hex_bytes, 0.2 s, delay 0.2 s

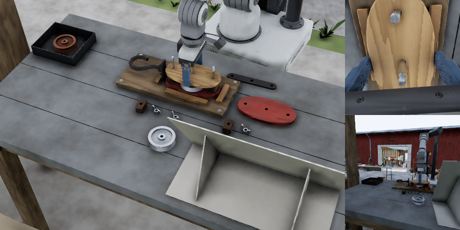R 26 1033 1133, 0 100 0, -39 0 -92, 93. Base. Camera 1932, -3 73 68, 100 4 0

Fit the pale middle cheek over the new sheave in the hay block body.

80280180D7FF7FF7F2438800800800
